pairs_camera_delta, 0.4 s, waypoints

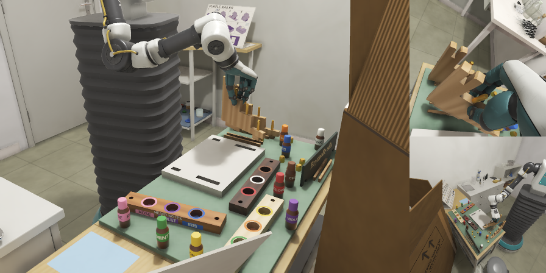R 100 -111 1063, 0 90 43, 78 -27 57, 7, tips 15 35 124, 24 57 125, 6 58 125, -10 41 58, -22 41 53. Base. Camera 513, 0 -90 -43

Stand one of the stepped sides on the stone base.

position x=-9 y=-2 z=-31 rotation rx=-0.4 ry=+17.4 rz=+8.4 grip=-7 thumb thumb_x=+2 thumb_y=+15 thumb_z=-5 index index_x=-2 index_y=-8 index_z=-3 middle middle_x=-1 middle_y=-7 middle_z=-3 ring ring_x=+0 ring_y=+1 ring_z=-2 little little_x=+0 little_y=+0 little_z=-1 | base forward=+0 left=+0 turn_left=+0.0
